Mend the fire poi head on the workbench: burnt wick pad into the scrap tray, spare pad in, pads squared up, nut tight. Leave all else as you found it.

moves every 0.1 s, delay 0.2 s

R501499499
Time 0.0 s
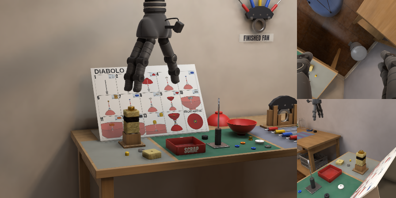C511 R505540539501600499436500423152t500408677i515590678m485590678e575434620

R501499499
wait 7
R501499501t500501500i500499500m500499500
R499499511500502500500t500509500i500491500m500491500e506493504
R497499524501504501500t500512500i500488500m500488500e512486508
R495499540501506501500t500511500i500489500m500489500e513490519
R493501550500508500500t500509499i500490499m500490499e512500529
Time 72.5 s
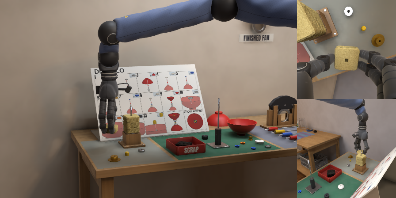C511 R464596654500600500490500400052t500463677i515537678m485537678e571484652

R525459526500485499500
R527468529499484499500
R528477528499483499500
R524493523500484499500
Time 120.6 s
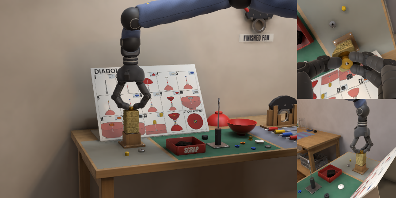C511 R483587674500600500403500523015t500479658i515514659m485519660e589475673

hold
hold
hold
hold
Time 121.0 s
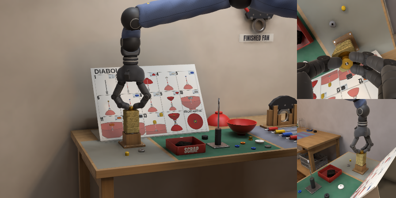C511 R483587674500600500402500521015t500480658i515514659m485519661e590475673

Rt500506498i500496498m500491496
R501497498t500501500i500499500m500499500
R501490498t500499500i500501500m500501500
R501480498501499500500e496487492
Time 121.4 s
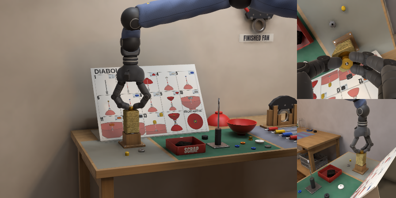C511 R483587674500600500402500522015t500479658i515514660m485519661e590475673

R504467496501494500500t500498499i500502499m500502499e500474491
R509458491500486500500t500494500i500509500m500506500
R518458484500477499500t500486501i500518501m500514500
R525465479500470499500t500484507i500524511m500520510
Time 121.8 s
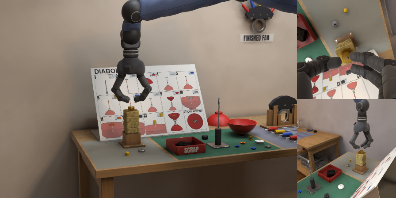C511 R484577673500600501401500515018t500478658i515515659m485520660e591468672

R530474475500464499500t500479517i500526518m500524517
R530483475499464499500t500479517i500519514m500520515e519474504
R523491479499471499500
R516495485500480499500i500507503m500505503
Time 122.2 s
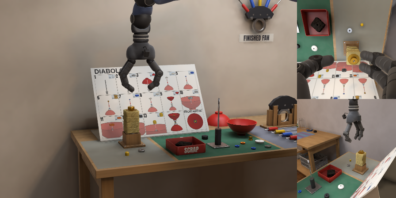C511 R495564664499600501405500470064t500457670i515543673m485544673e600453674

R508499492500489499500t500497501m500502501
R503499497499496499500t500500499
Rt500500499
hold
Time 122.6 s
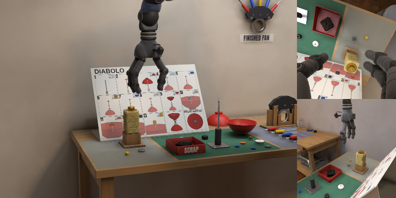C511 R500563659499600501416500446085t500445677i515553678m485553678e605447675

hold
hold
hold
hold
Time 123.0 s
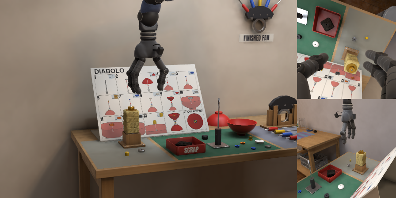C511 R500563659500600500416500446085t500446677i515553678m485553678e605447675

hold
hold
hold
hold
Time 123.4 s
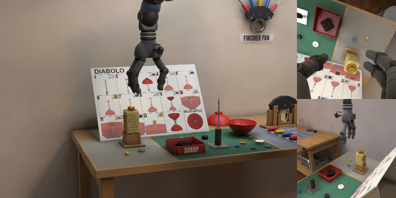C511 R500563659500600500416500446085t500446677i515553678m485553678e605447675

hold
hold
hold
hold
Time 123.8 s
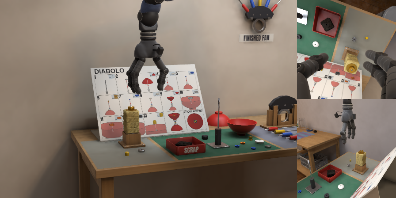C511 R500563659500600500416500446085t500446677i515553678m485553678e605447675

done
